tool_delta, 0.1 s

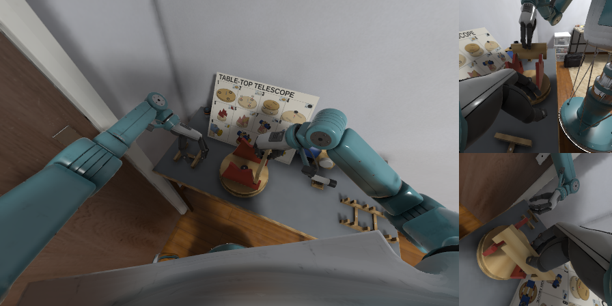R 120 461 298, 7 99 15, -92 1 40, 6, tips 15 35 124, 24 57 125, 6 57 126. L -127 512 316, 7 82 -57, -99 0 -13, 30, tips 15 -24 124, 24 -69 125, 6 -69 125. Base. Camera 654, 0 83 56, 100 0 0

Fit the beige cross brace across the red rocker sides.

R502504510499500500494t501519493i498490496m499490495 L500500500500500500501t500500500i500500500m500500500 B500500500
